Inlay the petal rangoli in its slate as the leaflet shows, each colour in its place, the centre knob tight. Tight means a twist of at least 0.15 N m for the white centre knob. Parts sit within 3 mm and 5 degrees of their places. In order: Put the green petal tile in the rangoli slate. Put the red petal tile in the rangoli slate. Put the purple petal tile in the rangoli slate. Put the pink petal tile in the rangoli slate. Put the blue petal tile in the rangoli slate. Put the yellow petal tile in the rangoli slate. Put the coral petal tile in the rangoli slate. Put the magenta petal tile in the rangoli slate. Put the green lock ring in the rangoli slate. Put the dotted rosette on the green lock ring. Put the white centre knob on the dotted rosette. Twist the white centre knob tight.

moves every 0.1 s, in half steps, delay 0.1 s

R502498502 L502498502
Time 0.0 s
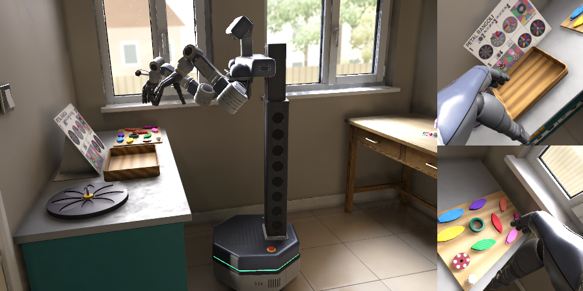C516 R401580753500600496443503582096t515488623i521606624m504606625r487607622l472604602e482566713 L445563647500600500600500498096t515512623i521394624m504394625r487393622l472396602e513553594

Rm500498500
Ri498500500m500481499r500489501l500498501
Ri496500500m500456485r500458494l502476507
Ri495500500m502445462r502437467l506446496
Rm502460457r503451448l507440468
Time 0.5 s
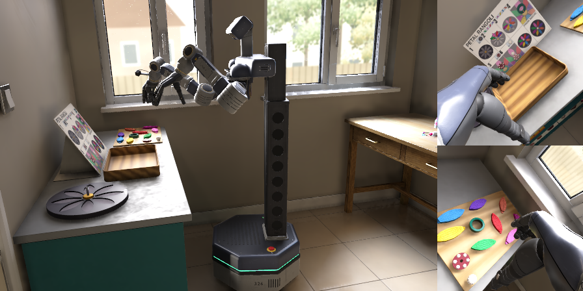C516 R401579753500600496443503582080t515488623i517606624m504560608r488561612l474575609e482566713 L445563647500600500600500498096t515512623i521394624m504394625r487393622l472396602e513553594

Ri498500500m502484470l505463455
Rl501490466
Rm500499494l500500486
Rm500500496r500500495l500501494
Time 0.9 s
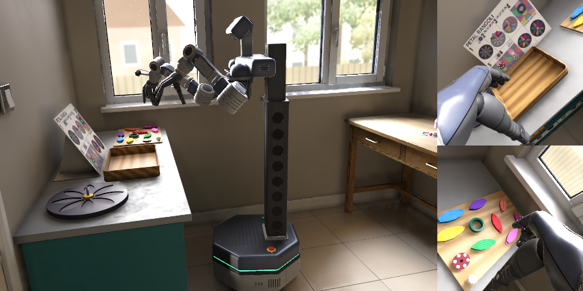C516 R401579753500600496443503582072t515488623i515605624m506544578r490540571l478538563e482566713 L445563647500600500600500498096t515512623i521394624m504394625r487393622l472396602e513553594

R502494502m500500497 L502494504
R502480502r500500498e498482500 L502480504e498480500
R502464504r500500499e498466502 L502462502e498466500
R502452504e498456502 L502450502e498458500
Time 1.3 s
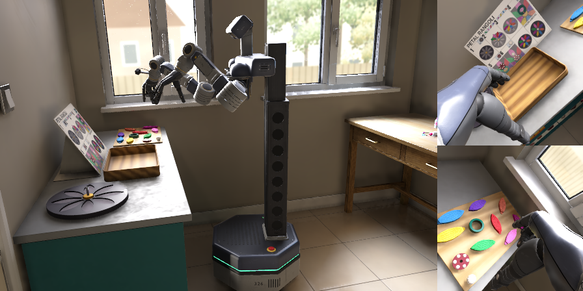C516 R401575753500600496443503582072t515488623i515606624m506544575r490540567l479539560e482562713 L445559647500600500600500498096t515512623i521394624m504394625r487393622l472396602e512548594

R504452503e498454502 L504450501e498456500
R502456502e500456500 L502456502e500458500
R502470502e502466500 L502470502e502468500
R502486502 L502486502e502484500
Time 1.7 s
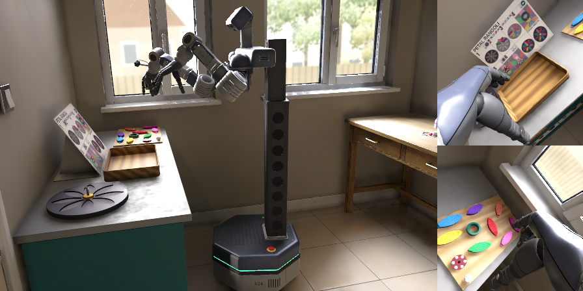C516 R401566753500600496443503582072t515488623i515606624m506544575r490540566l479539560e482552713 L446550647500600500600500498096t515512623i521394624m504394625r487393622l472396602e512539594

hold
hold
hold
R502498502
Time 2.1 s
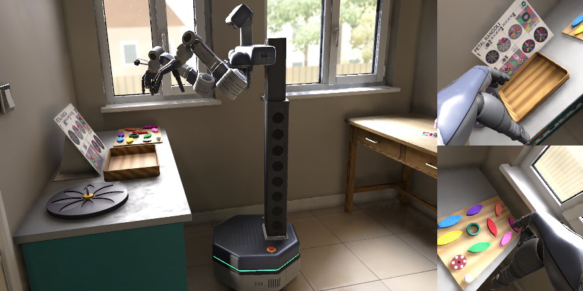C516 R401566753500600496443503582072t515488623i515606624m506544575r490540566l479539560e482552713 L445550647500600500600500498096t515512623i521394624m504394625r487393622l472396602e513539594

hold
R501500504
R497502508498500502500
R490504517498498502500e488514514
R485508526499496504500e479524523
R480510533497496506500e472532532
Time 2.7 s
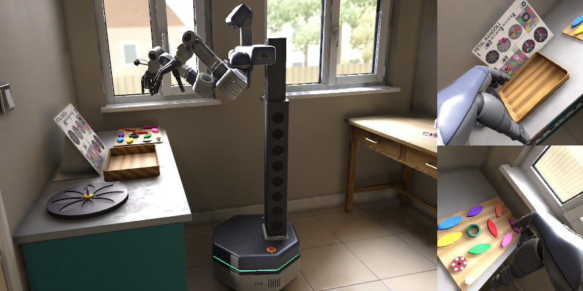C516 R399567755498600496442503581072t515488623i515606624m506544575r490540566l479539560e480555716 L446550647500600500600500498096t515512623i521394624m504394625r487393622l472396602e513539594

R477514537495494507500e471540538
R475516543497492506500e469542544
R472520548497490508500e468546552
R472524552497486508500e469552560
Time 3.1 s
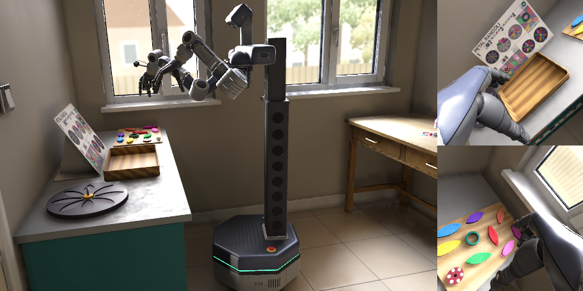C516 R394570764494600493438502578072t515488623i515606624m506544575r490540566l479539560e473564725 L445550647500600500600500498096t515512623i521394624m504394625r487393622l472396602e513539593

R475528554497484508500e473558570
R477532553497482508500e479560575
R481540553497478506500e486562580
R488546548497474504500e495562585
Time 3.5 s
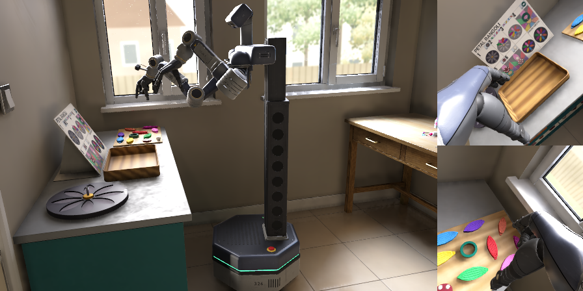C516 R387577775490599490428499570072t515488623i515606624m506544575r490540566l479539560e468577742 L445550647500600500600500498096t515512623i521394624m504394625r487393622l472396602e513539593

R495550543497472504500e503562586
R500554534495472505500e513560583
R500552516491472507500e522554576
R497542494485474512500e527548567
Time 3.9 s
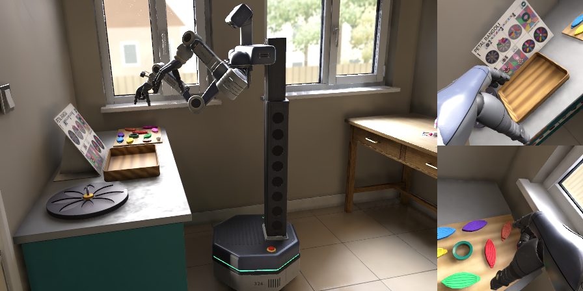C516 R386589783489598485415499553072t515488623i515606624m506544575r490540566l479539560e471590760 L446550647500600500600500498096t515512623i521394624m504394625r487393622l472396602e513539593

R497536476480476515500e531544556
R502534467477478513500e535540550
R507530463475480511500e536534544
R513528460473482510500e535532538
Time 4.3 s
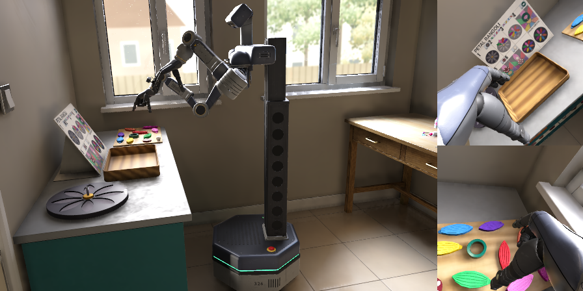C516 R385597777485594470407497538072t515488623i515606624m506544575r490540566l479539560e478599771 L446550647500600500600500498096t515512623i521394624m504394625r487393622l472396602e513539593

R517526461473484508500e534528532
R521522463474484505500e534524526
R522516467476486505500e529518522
R520512471480490503500e524516517
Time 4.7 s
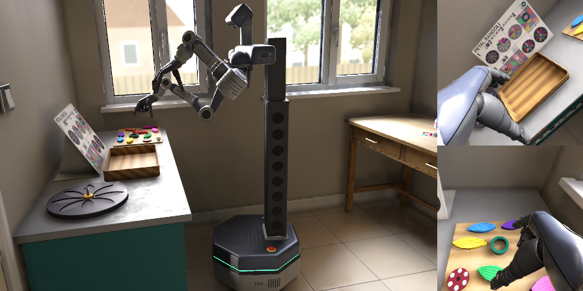C516 R389602767485586451404498526072t515488623i515606624m506544575r490540566l479539560e486604777 L446550647500600500600500498096t515512623i521394624m504394625r487393622l472396602e513539593

R517510478484492502500e520512512
R514506482488494502500e515508508
R509502491490498501500e509504507
hold
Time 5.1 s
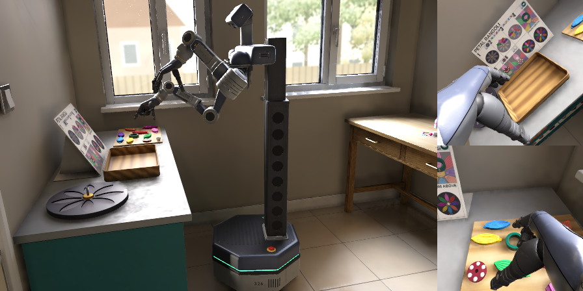C516 R392604762487580441402499521072t515488623i515606624m506544575r490540566l479539560e490606779 L446550647500600500600500498096t515512623i521394624m504394625r487393622l472396602e513539593

hold
R502500502500498500500
hold
R502502502t500505501i500496501
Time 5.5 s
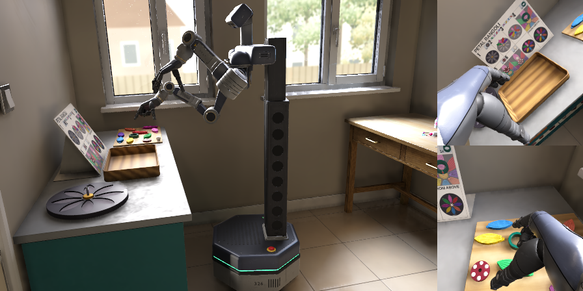C516 R392604762487579440402500521072t515488623i515606624m506544575r490540566l479539560e490606779 L446550647500600500600500498096t515512623i521394624m504394625r487393622l472396602e513539593

R502516500t500512501i500489501
R504536499t500512501i500488501
R504560499t500513500i500487500
R506576499t500512500i500487500
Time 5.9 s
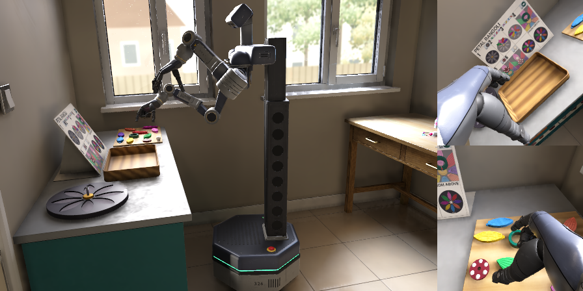C516 R392609761487579440402500521054t515500624i515593625m506544575r490540566l479539560e493608778 L446550647500600500600500498096t515512623i521394624m504394625r487393622l472396602e513539593

R506564499t500502500i500497500
R504540499t500508500i500493500m500500498r500501499l500500499
R502518500t500504500i500496500m500500499r500501500l501500500
R502506500
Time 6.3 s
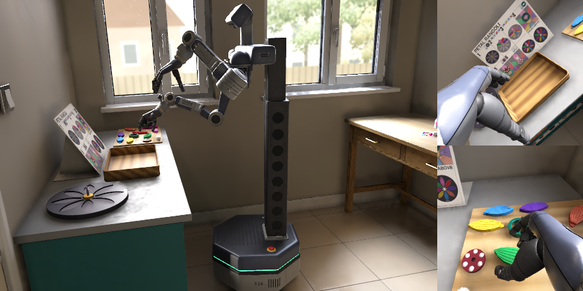C516 R393622761487579440402500521039t515509624i515583625m506544574r490540566l478539559e498610777 L446550647500600500600500498096t515512623i521394624m504394625r487393622l472396602e513539593

R502500500500500498500t500502500i500496500
Rt500508499i500491499m500500498r500500498l500500498
R502498502t500502500i500498500m500500501r500499500l499500500
Rt500499500i500504500
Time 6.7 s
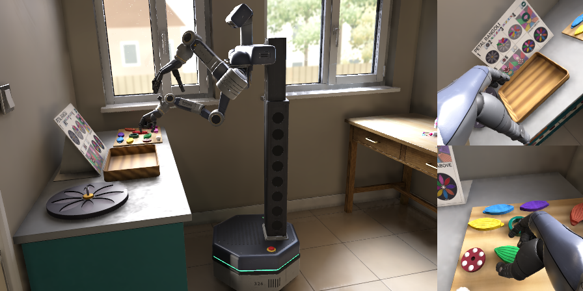C516 R393622761488579440402501521029t515515624i515575625m506544573r490541565l479539559e497610777 L446550647500600500600500498096t515512623i521394624m504394625r487393622l472396602e513539593

Rr500500501l500500501
R502498502t500498500
R502496504
hold
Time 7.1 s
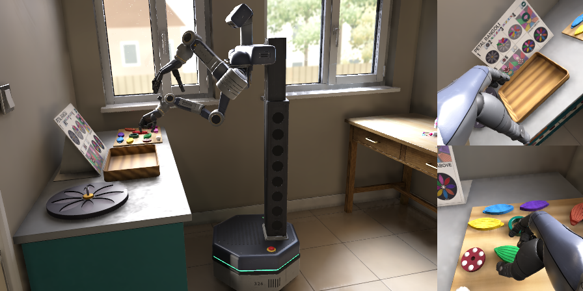C516 R393622761488579440402501521034t515513624i515581625m506544574r490540566l479539560e497610777 L446550647500600500600500498096t515512623i521394624m504394625r487393622l472396602e513539593

R502498502
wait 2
R502502502
R502506502
R502510502500502502500
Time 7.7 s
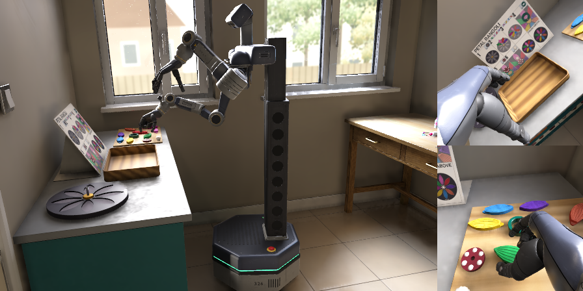C516 R393622761488579440402501521035t515513624i515581625m506544574r490540566l479539560e498610777 L446550647500600500600500498096t515512623i521394624m504394625r487393622l472396602e513539593

R502512500
R502510500
R502510500
R502510500
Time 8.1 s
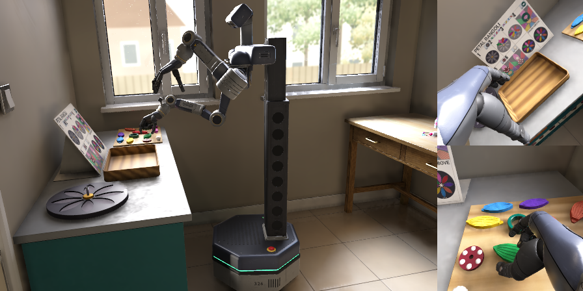C516 R393625761487579440402500521035t515513624i515581625m506544574r490540566l479539560e499611777 L446550647500600500600500498096t515512623i521394624m504394625r487393622l472396602e513539593

R502510502
R502510502
R500510502500502500500
R500508502
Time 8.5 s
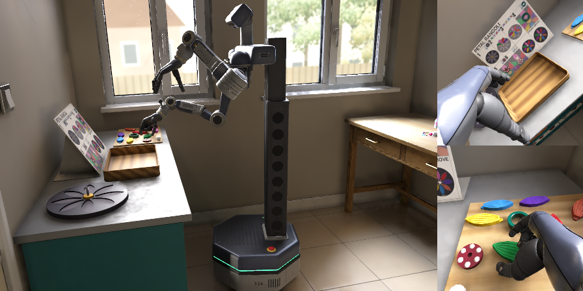C516 R393627761487579440402500522035t515513624i515581625m506544574r490540566l479539560e500611777 L446550647500600500600500498096t515512623i521394624m504394625r487393622l472396602e513539593

R502508502
R502508500
R502508500
R502508502
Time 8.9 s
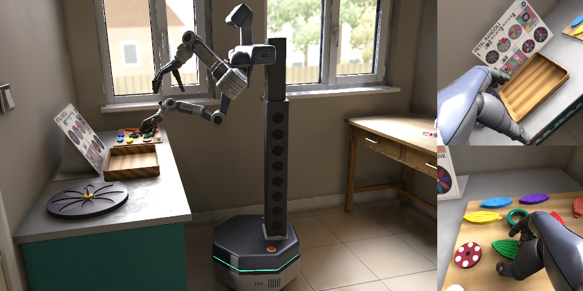C516 R393629761486579440402500522035t515513624i515581625m506544574r490540566l479539560e500612777 L446550647500600500600500498096t515512623i521394624m504394625r487393622l472396602e513539593

R502508502
R502510502
R502500502
R502498500t497500500
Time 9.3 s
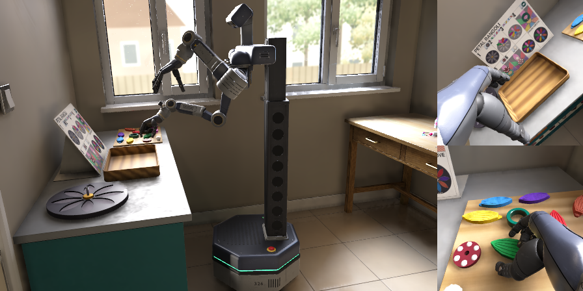C516 R393630761486579440402500522035t517512624i516581625m506544574r490540566l479539560e500612777 L446550647500600500600500498096t515512623i521394624m504394625r487393622l472396602e513539593

hold
hold
hold
hold
R502498502t499503500i500497500
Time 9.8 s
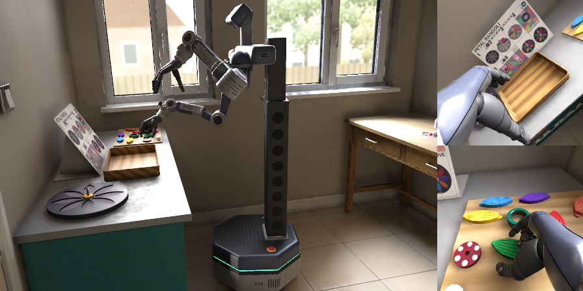C516 R393630761487579440402500522035t515512624i515581625m506544574r490540566l479539560e500612777 L446550647500600500600500498096t515512623i521394624m504394625r487393622l472396602e513539593

R502496502t500511500i500489500
R502494502t500512500i500488500
Rt500511500i499489500
Rt500501500i500498500m500500499
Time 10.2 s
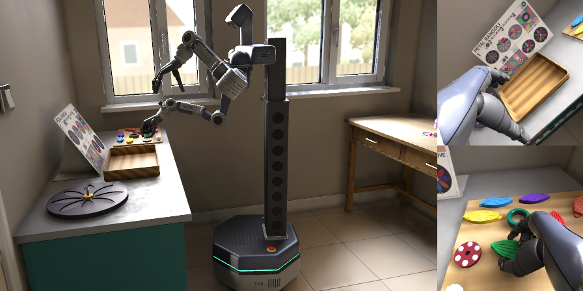C516 R393629761487579440402500522019t515523624i515571625m506544574r490540566l479539560e500612777 L445550647500600500600500498096t515512623i521394624m504394625r487393622l472396602e513539593

Rt501506498i501493498m500500498r500500498l500500498
Rt501512497i502487497m500500497r500500497l501500497
Rt501514497i501487497m500500497
Rt501515497i501486497m500500497r500500497l501501497
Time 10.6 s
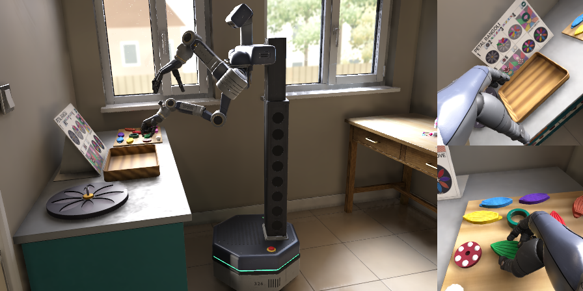C516 R393629761486579440402500522018t515523624i515569625m506544571r490540563l479539557e500612777 L445550647500600500600500498096t515512623i521394624m504394625r487393622l472396602e513539593

R502488500t501516497m500500497r500500497
R502474502i502485496m500500497l500500498
R503454506500506500500m500500497r500500497l500500498
R505434511502512500500
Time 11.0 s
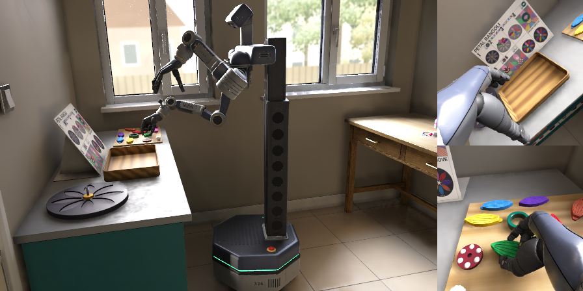C516 R393624761485579440403500524017t515524624i515569625m506544568r491540560l479540554e499611777 L445550647500600500600500498096t515512623i521394624m504394625r487393622l472396602e513539593

R510412517504518499500t501515496m500500497r500501497l500501498
R513398523506524499500
R511394525506528497500m500500497r499501498l500501498
R511396525506528497500
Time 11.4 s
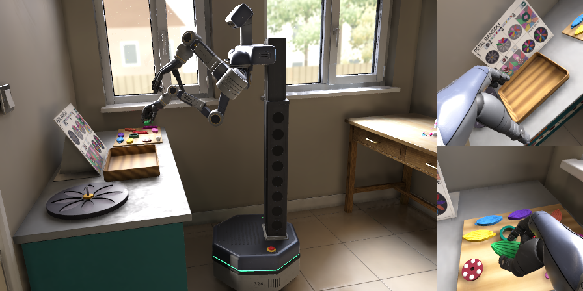C516 R395603766476581447408499540017t515524624i515569625m506544564r490541557l479541552e494609777 L446550647500600500600500498096t515512623i521394624m504394625r487393622l472396602e513539593

R511408523506524497500
R510424519504520498500m500501499r500502499l500501499
R508446513502516498500
R505468507502510498500
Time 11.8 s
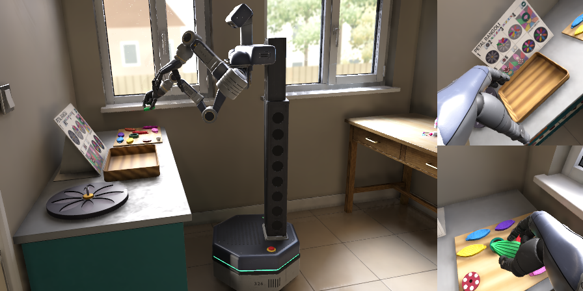C516 R396587770469583454416500555018t515524624i515569625m506545563r490543556l478542551e486604777 L445550647500600500600500498096t515512623i521394624m504394625r487393622l472396602e513539593

R502484504
hold
hold
hold
hold
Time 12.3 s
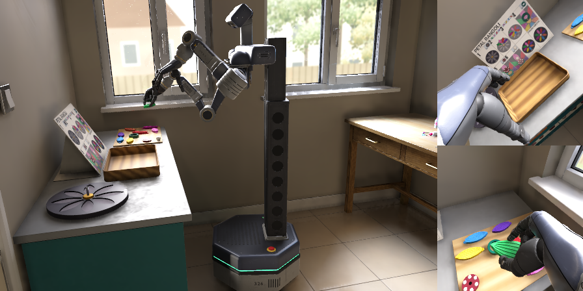C516 R397585770469584454417500556018t515524624i515569625m506545563r490543556l478542551e484603777 L445550647500600500600500498096t515512623i521394624m504394625r487393622l472396602e513539593

B502503505
B505509515
B509515525
B512522535
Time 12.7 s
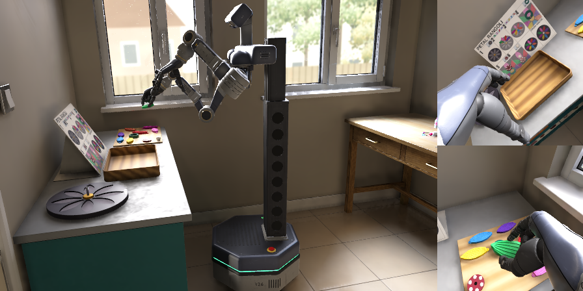C516 R393585762471583453415500552018t515524624i515569625m506545563r490543556l478542551e480603771 L447549641500600500600500502096t515512623i521394624m504394625r487393622l472396602e516539589

B516528544
B518533553
B520537560
B522541566
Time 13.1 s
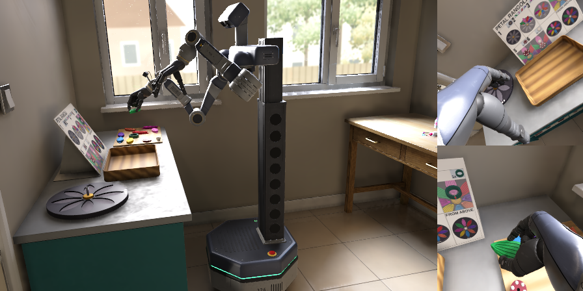C516 R380585723479583449408500538018t515524624i515569625m506545563r490543556l478542551e465603746 L452550612500600500598500517096t515512623i521394624m504394625r487393622l472396602e529539572

B524544571
B524547576
B525549578
B526550579
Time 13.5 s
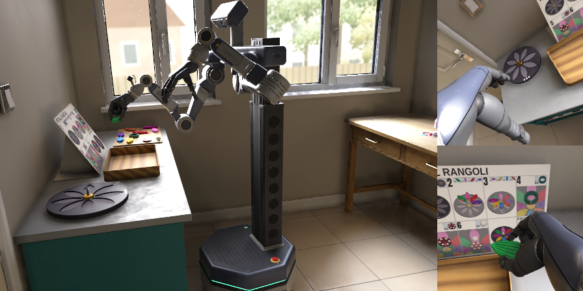C516 R374585664491583446401500517018t515524624i515569625m506545563r490543556l478542551e451603706 L469550573500600500592500539096t515512623i521394624m504394625r487393622l472396602e553539551

B526550579
B525548578
R502498504 B524546574
B522543569
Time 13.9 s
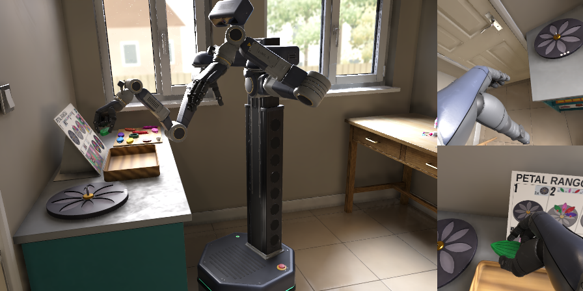C516 R381585604504584445400500493018t515524624i515569625m506545563r490543556l478542551e446603663 L495550537500600500580500560096t515512623i521394624m504394625r487393622l472396602e582539536

Rt500515496 B521540564
B519535557
B517530549
B514525541
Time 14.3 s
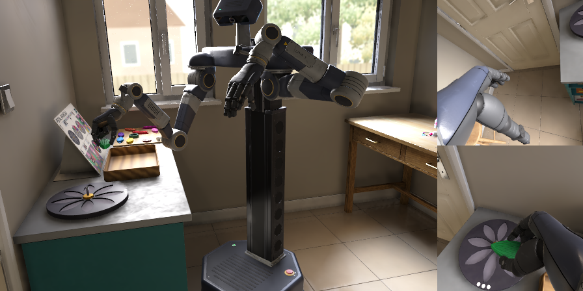C516 R396585561513584447403500475018t514524624i515569625m506545563r490543556l478542551e450603631 L520550515500600500568500573096t515512623i521394624m504394625r487393622l472396602e605539530

B511519531
B507513521
B503506511
hold
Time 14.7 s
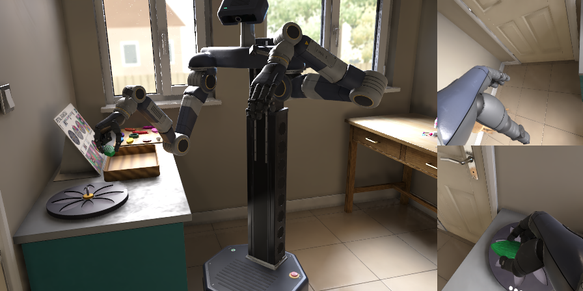C516 R404585544517584448405500469018t514524624i515569625m506545563r490543556l478542551e453603618 L531550508500600500563500578096t515512623i521394624m504394625r487393622l472396602e615539528

hold
hold
hold
hold
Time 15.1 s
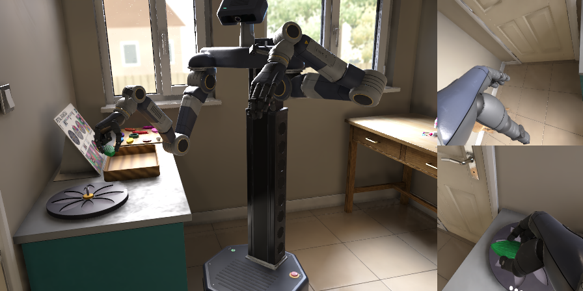C516 R404585545517583448405500469018t514524624i515569625m506545563r490543556l478542551e453603618 L531550509500600500563500578096t515512623i521394624m504394625r487393622l472396602e615539528

hold
hold
hold
R490508499500506500500
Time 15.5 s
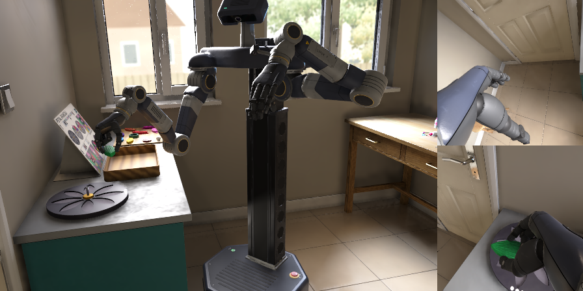C516 R404585545517584448405500469018t514524624i515569625m506545563r490543556l478542551e453603618 L531550508500600500563500578096t515512623i521394624m504394625r487393622l472396602e615539528

R479518493502516502500
R462536485506528501500
R445552479508542501500
R428566473510552503500
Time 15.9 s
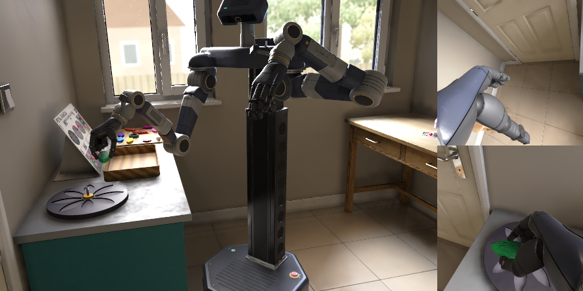C516 R395593542506586449401500489018t514524624i515569625m506545563r490543556l478542551e454603617 L531550508500600500563500578096t515512623i521394624m504394625r487393622l472396602e615539528

R421576468512558502500
R421578468512558500500
R425574469512554498500
R434568474510548499500
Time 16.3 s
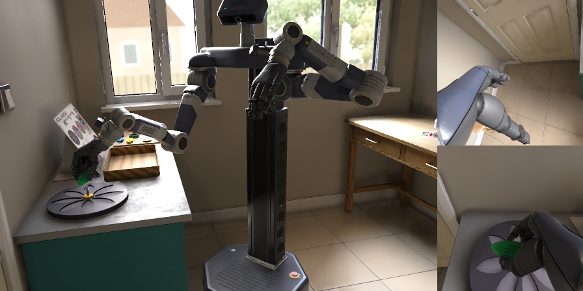C516 R378610535487590459405500530018t514524624i515569625m506545563r490543556l478542551e451596608 L531550508500600500563500578096t515512623i521394624m504394625r487393622l472396602e615539528

R445560481506540499500
R458550487504530499500
R475538493504520499500
R488524498502512500500
